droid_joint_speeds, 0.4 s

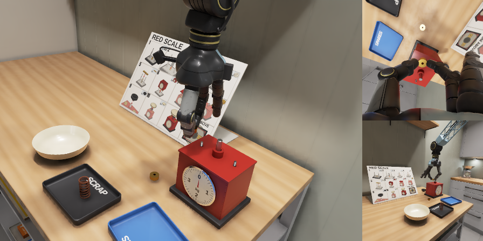R joints 44 34 11 96 -8 51 -27, 627 -403 192, 0 1 -100, 100 -4 0, 18, tips 0 -22 175, 30 108 170, 0 19 178, -30 96 176. Torso joints 516. Camera 72 -541 514, 84 25 -49, 34 -94 9

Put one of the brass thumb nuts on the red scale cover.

[0.25, 0.10, 0.09, -0.25, -0.07, 0.19, -0.68, 0.98, 0.000, 0.000, 0.000, 0.000, 0.000, 0.000, 0.000, 0.000, 0.000, 0.000, 0.000, 0.000, 0.000]
